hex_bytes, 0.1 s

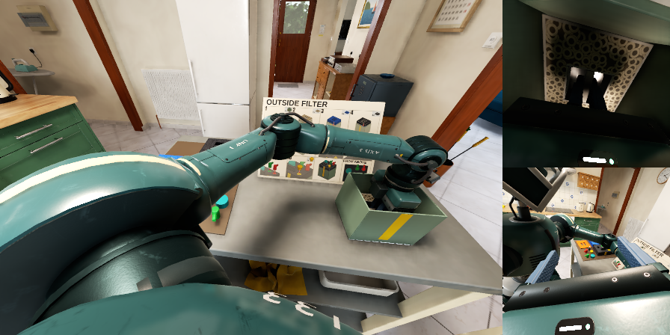R 309 31 24, -89 7 45, 40 -36 84, 110. L 359 409 294, 0 100 0, -10 0 -99, 12. Base. Head 48 39. Camera 454, 0 63 78, 100 0 0

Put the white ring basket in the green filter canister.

80080080080080080000080180284B800800800FFF800800800800800
